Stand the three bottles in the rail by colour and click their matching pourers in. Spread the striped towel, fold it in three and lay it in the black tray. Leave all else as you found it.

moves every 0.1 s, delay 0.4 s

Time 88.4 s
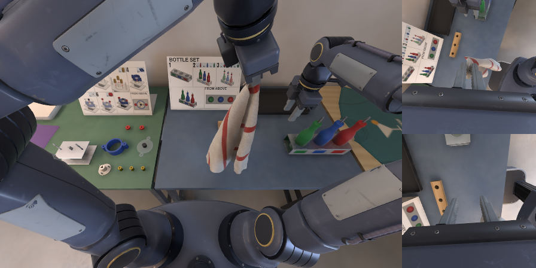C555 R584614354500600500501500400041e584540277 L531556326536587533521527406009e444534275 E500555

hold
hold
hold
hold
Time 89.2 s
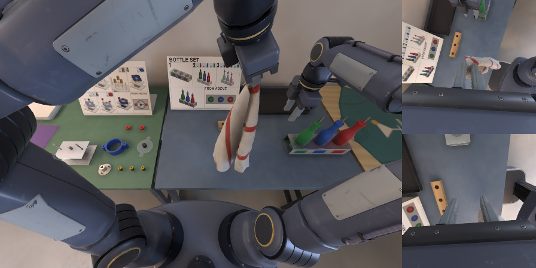C555 R584614354500600500501500400041e584540277 L531556326536587533521527406009e444534275 E500555

hold
hold
hold
hold
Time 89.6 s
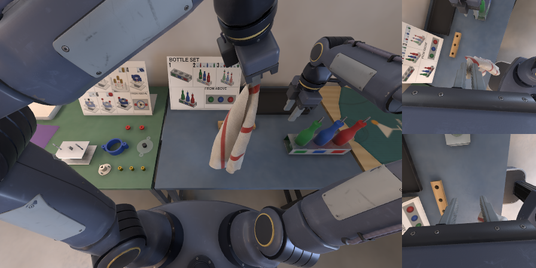C555 R584614354500600500501500400041e584540277 L531556326536587533521527406009e444534275 E500555

hold
hold
hold
hold
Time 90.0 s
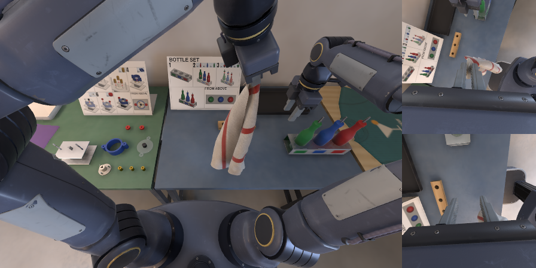C555 R584614354500600500501500400041e584540277 L531556326536587533521527406009e444534275 E500555

hold
hold
hold
hold
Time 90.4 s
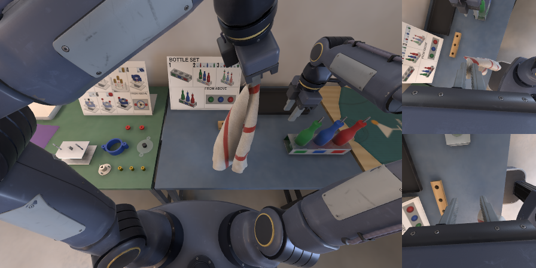C555 R584614354500600500501500400041e584540277 L531556326536587533521527406009e444534275 E500555

hold
hold
hold
hold
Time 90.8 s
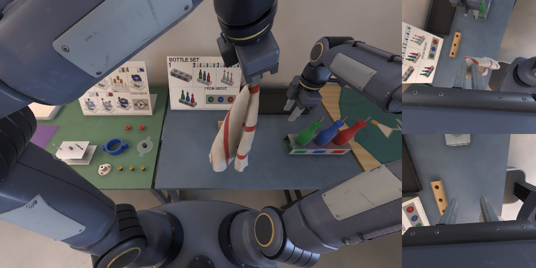C555 R584614354500600500501500400041e584540277 L531556326536587533521527406009e444534275 E500555

hold
hold
hold
hold
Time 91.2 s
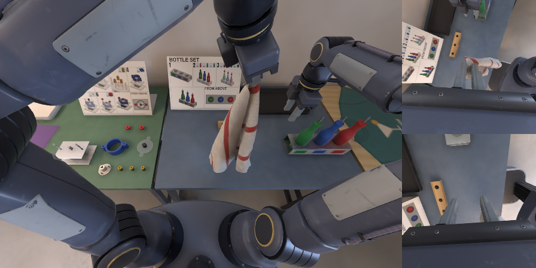C555 R584614354500600500501500400041e584540277 L531556326536587533521527406009e444534275 E500555

hold
hold
hold
hold
